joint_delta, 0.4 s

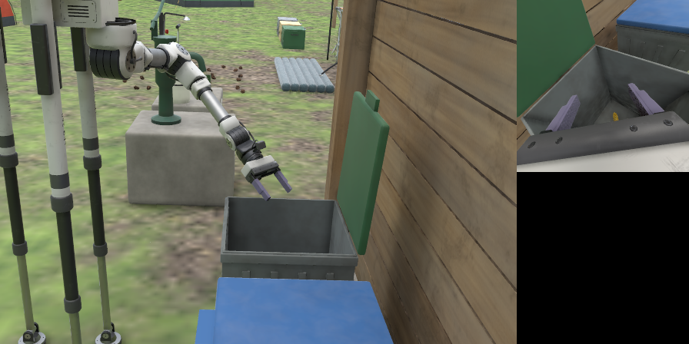R joints -74 85 130 111 136 0 -24, 720 20 715, 57 -58 -57, -72 -70 0, 88. Torso joints 629. Camera 599 -1521 1386, 4 93 -37, 100 -2 4

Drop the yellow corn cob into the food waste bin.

R465598494575462475487500
